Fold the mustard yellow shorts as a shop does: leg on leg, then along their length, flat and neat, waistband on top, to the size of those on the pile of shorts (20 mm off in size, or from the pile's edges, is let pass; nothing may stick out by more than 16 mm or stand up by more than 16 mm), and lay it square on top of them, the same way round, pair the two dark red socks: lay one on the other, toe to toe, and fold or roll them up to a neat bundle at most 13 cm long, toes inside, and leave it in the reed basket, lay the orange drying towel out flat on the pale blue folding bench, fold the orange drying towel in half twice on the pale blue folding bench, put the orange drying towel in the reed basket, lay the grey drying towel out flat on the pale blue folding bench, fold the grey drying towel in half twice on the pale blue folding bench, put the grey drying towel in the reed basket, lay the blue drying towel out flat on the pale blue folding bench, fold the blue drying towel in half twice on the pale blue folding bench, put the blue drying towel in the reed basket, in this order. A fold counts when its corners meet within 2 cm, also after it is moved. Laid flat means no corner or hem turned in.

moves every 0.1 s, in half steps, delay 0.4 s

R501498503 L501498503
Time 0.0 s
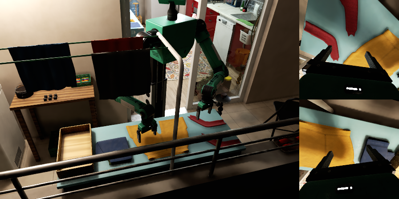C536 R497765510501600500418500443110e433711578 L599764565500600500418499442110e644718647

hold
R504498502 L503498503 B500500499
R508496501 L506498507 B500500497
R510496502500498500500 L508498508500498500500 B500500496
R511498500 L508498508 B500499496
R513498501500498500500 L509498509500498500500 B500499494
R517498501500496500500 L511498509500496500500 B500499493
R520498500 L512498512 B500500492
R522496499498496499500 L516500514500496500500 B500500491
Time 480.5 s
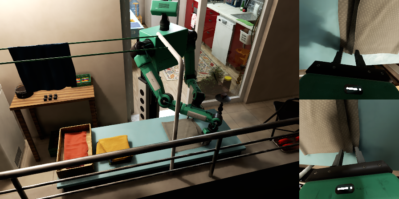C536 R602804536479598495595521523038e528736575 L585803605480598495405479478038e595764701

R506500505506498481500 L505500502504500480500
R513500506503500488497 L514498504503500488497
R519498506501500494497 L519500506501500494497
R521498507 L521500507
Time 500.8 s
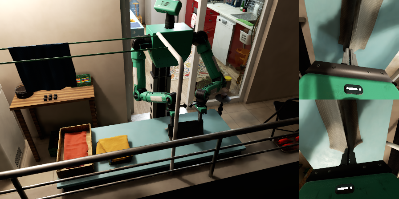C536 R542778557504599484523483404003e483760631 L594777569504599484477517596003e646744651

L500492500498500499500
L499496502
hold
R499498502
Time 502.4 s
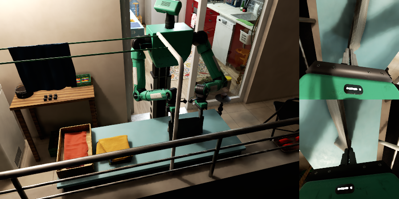C536 R542771556505597477522477405003e483759630 L595770568506597477477524595003e648743651

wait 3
R501496494496500500500 L501496494496500498500
R503494484494500499500 L503496484495500498500
R507492475492500499500 L504494476492500499500
R508492468490500498500 L507494470492500499500
R508492466488500497500 L508492466490500498500
R506494466488500497500 L508494466488500497500
R506496466488500497500 L508498468488500497500
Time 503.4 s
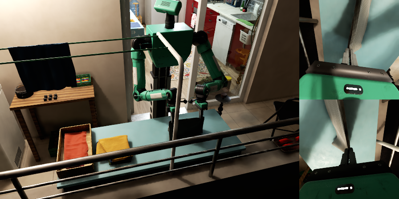C536 R543770554506597474522474406003e483759629 L595769566507596474478526594003e648743650

R508500468488500497500 L508500468488502497500
R506504472488500497500 L507504470486500496500
R504508480486500496500 L504508480486500496500
R499510502 L499510502490500498500
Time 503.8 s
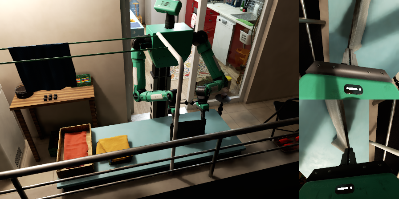C536 R545769546507594467522466409003e483758626 L597769558508594467478534592003e648741648

R494510524495500498500 L494510524
R492508534e491512531 L492508534
R492506534 L492506534498500499500
R492506534498500499500 L492504534496500498500
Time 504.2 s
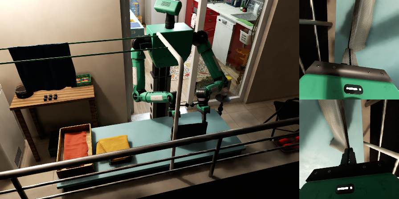C536 R546771541509590458521457412003e481758626 L598771553510590458479543588003e648741648

R492504534496500500500 L492504534496500498500
R492502534 L492502534
R491502535498500499500 L489500535497500501500
R492500534496500498500 L490500533496500500500
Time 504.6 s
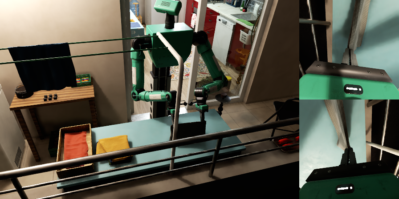C536 R545773547510590457521456413003e479760631 L597772559510590457479544587003e649743652

R492502534496500498500 L492502534496500498500
R492502534496500498500 L492502534495500498500
R492502534494500499500 L492502534495500498500
R490502533492500499500 L492500534494500499500
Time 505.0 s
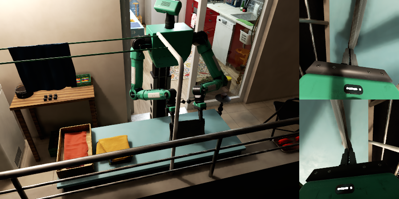C536 R543774554510589455520453414003e476762637 L595773566510589455479546586003e650745658

R491500531493500497500 L491500531494500499500
R493500525 L494500524495500498500
R497500516498500499500 L495500515496500498500
R498500505
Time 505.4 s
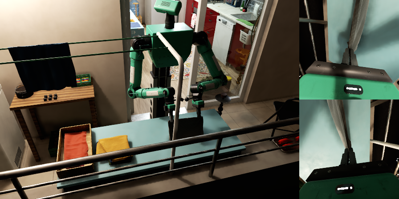C536 R542774561511586451520450416003e471763644 L593774573512587451480550584003e652746663

hold
hold
hold
hold
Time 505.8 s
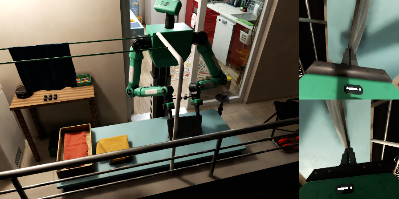C536 R540774565512585448519447417003e468763649 L592774578512585448480553582003e653747668

hold
R499498502
L499498502
R499500508497500501500 L499500508498500499500
R495504515496500500500e493500521 L498504514496500498500
R494510524495500498500e486500531 L495508522495500498500
R493512525493500497500e479500532 L492510527492500499500
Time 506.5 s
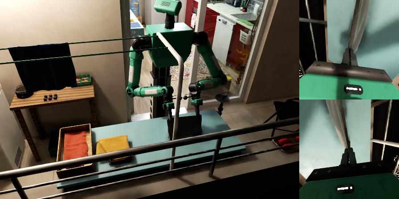C536 R540775565512585448519447417003e468763650 L592774578512585448480553583003e653747668

R492516527492500499500e476500533 L492514527492500499500
R494516528492498499500e479498532 L493516525495500498500
R493518525495500498500 L493518525495500498500
R493518525495500498500 L493518525492500499500
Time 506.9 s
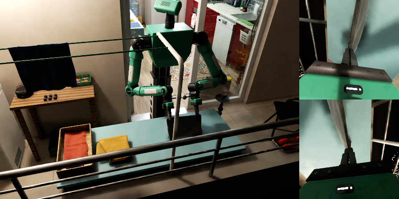C536 R539776569512583446519444419003e466763654 L592776581513583446481556581003e653747670

R493518525495500498500 L492518527492500499500
R493520525494500499500 L493518525495500498500
R493522525494500499500 L496522524495500498500
R494522524493500497500 L495522522494500499500
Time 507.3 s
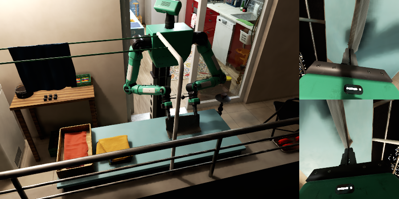C536 R538780574514580441518440422003e461763661 L590780586514580442482560578003e653749676

R495522522495500498500 L495522522494500499500
R493524521494500499500 L495522522495500498500
R494524519494500499500 L495524522495500498500
R496524520495500498500 L494524519494502499500
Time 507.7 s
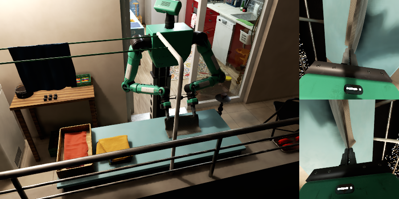C536 R537785579514577438518436425003e457762668 L589784591515577438482564575003e654749682

R495524517495500498500 L496526520494500499500
R495526517495500498500 L496526518495500498500
R495526517 L494526519496500498500
R495526517497500501500 L495526517
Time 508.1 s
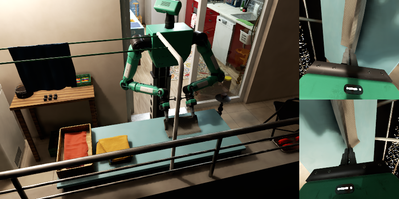C536 R536791584515574434518433428003e453760674 L588790596516574435483567572003e653750688

R496526518497500501500 L495526517498500499500
R497526516496500498500 L496526518
R496522514 L496520514498500499500
R496512509 L499512508
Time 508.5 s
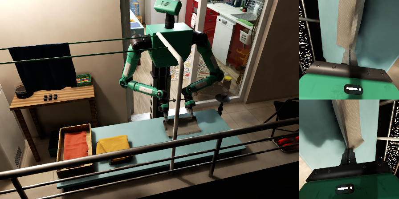C536 R535797587516572432517430430003e450759679 L587796600516572432484570570003e653750692

R498506504 L498506505
hold
R499498502
hold
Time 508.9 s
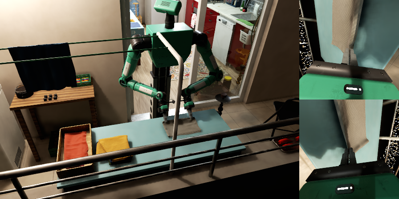C536 R534802590516570431517429432003e449758682 L587801603517571431484571569003e651751696

hold
R499492502 L499492502
R499486502 L499486502
R498478504 L499478502
R500472504 L499474502499500502500
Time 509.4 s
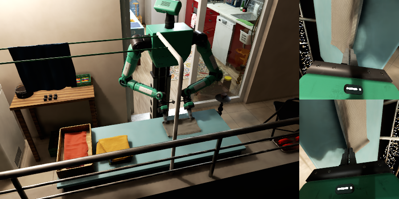C536 R534803590516570431517429432003e449758683 L586802603517571431484571569003e651751696

R500470504 L498470504
R498470504501502498500 L500470504
R498470504 L498470504
R498470504500500500500 L499470502
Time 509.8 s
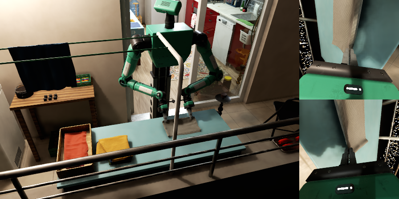C536 R534800591516570431517429432003e449757683 L586799603517571431484571569003e652751696

R498470505 L498470504
R498470505 L500472504
R498484510 L499484508
R497500512 L496500514
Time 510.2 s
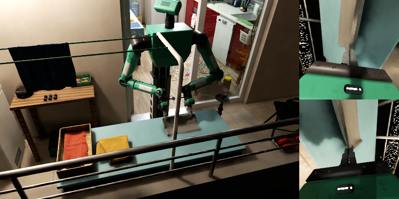C536 R534794591516571431516429431003e449757683 L586793603516571431483571569003e653750696

R496514514 L495514515
R496522514 L496522514
R497526512 L497524512
R498526510 L498526510
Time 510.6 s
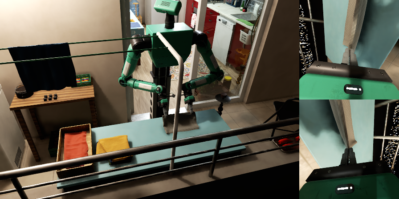C536 R534788592516571431516429431003e449757684 L586788604516571431483571569003e653750696

R496528509 L498528510
R496526509 L496526509
R497526507 L496526509
R498526505 L497526507
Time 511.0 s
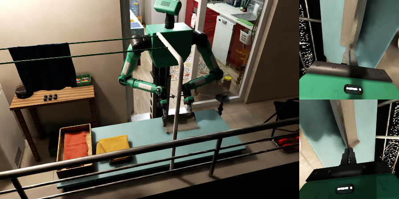C536 R533793595516571431516429431003e448756686 L586792607516571431483571569003e653750698

R498520504 L498520504
R500512504 L498512504
hold
L499500502
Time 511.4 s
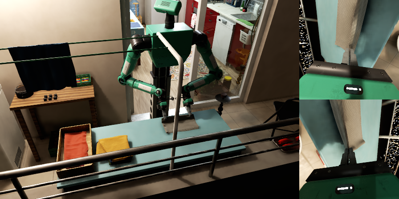C536 R533799597516571431516429431003e447756687 L585798609516571431483571569003e652750700

hold
hold
R498500505 L499500508498500499500
R494502513496500498500 L496500514496500498500
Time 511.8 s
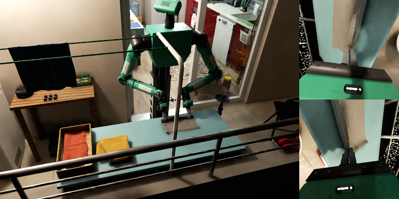C536 R533802597516571431516429431003e447755688 L585802609516571431483571569003e651751701

R495502517 L495500517495500498500
R495500515496500500500 L495500515495500498500
R497498507 L498500510
R498500504
hold
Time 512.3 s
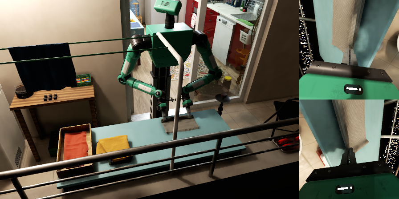C536 R532803599517570430516428432003e447755689 L584802611516569430484572568003e651751702

hold
R499498502500500500512 L499498502500500500511
hold
hold
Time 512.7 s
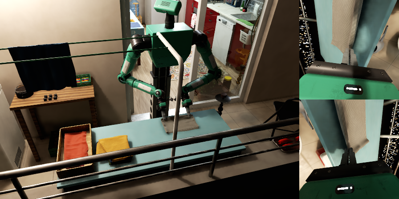C536 R532803600517569429516427433003e446754691 L584802612517568429485573566003e651751704

hold
hold
hold
hold
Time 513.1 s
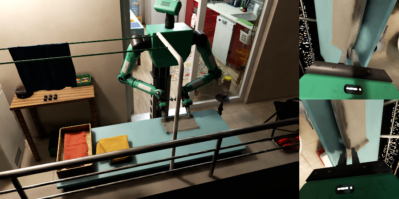C536 R532803600516569429516427433015e446754691 L584802612517568429485573566014e651751704

hold
R498498510 L498500510
R496498520498500499503 L496498520500500500504
R493496530501500498500 L492496532502500501500e504496511
R491494535504500500503 L490494537504498502507
R491488531510500502500 L492488532512498503500
R494482524517498505505 L497480521517500505507
R496476509524500506500 L503476508522500505500
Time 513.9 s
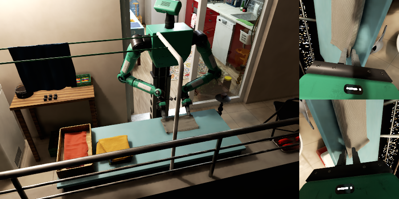C536 R531803604517569429516427433018e445753694 L583802616517569429484573567018e651750705

R497472497525500507503 L507472499526500505506
R499468493525500507500 L509468495528500506500
R497468492525500507505 L510468491525500507508
R495472491525500507500 L511470490525500507500
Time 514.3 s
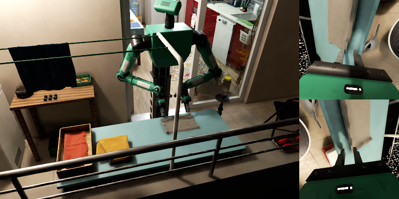C536 R530800609515576436518435427026e443752695 L583799621515575436482566573029e652750707

R497474488528500506500 L513474490528500506510
R497484483530500507500 L515486485528500506500
R496494479527500508503 L518494479527500508507
R495498472525500507500 L519498478525500507500
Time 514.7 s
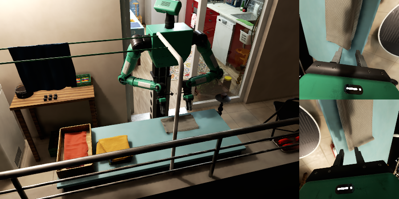C536 R529792607511588454520453414034e449756687 L585792619511589455479546586043e654749699

R494498469524500506500 L519500476522500505507
R496498470519500506500 L520500474520500504500
R497498468517500505500 L520500474518498504505
R496498465516500503500 L518502473518500504500
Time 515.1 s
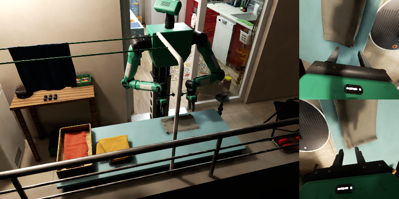C536 R529791603507596472522471407037e455760679 L589790616506596472478529593060e655749692

R496498465515500505503 L519502471515500505506
R495500467515500505500 L519502471514500504500
R497500468514500504500 L518502475514500504500
R495498476510500502500 L515500481510500502500
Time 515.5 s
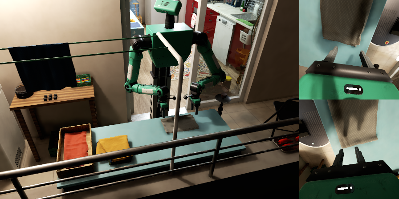C536 R528790595503599487523486404037e463763667 L593790610503599487477514596072e655749685

R496498485 L509500489506500501500
R498498495502500501500 L502500496
hold
hold
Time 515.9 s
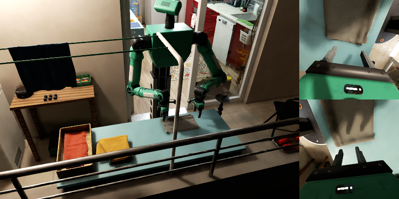C536 R528790588501600498523498403040e468764657 L597791603500600498477502597078e655748677

hold
L501506498501500498500
L502514495502500496494
L503522488502500496500
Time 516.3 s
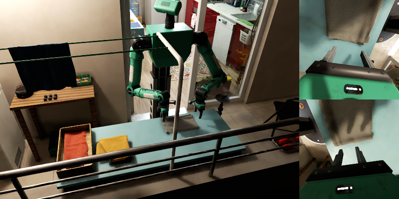C536 R527790586500600500523500403040e469764654 L598791602500600500477500597078e655748675

L503526484500500496494
L505528485501500494500
L504530486503500493500
L498530490502500495500
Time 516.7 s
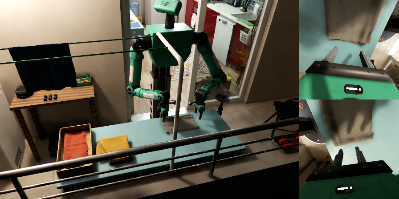C536 R527790586500600500523500403040e469764654 L599794600502600501477499597072e654748674

L494530493
L493520497
L492510499
L493502501
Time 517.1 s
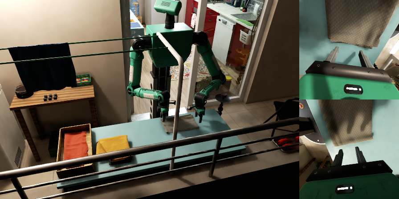C536 R527790586500600500523500403040e469764654 L599800597506600503477499597066e652749672

hold
L499498502500500500497
L499498502500500500508
hold
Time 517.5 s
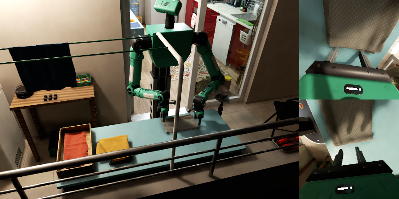C536 R527790586500600500523500403040e469764654 L598805596506600503477499597066e649750670

hold
hold
hold
hold
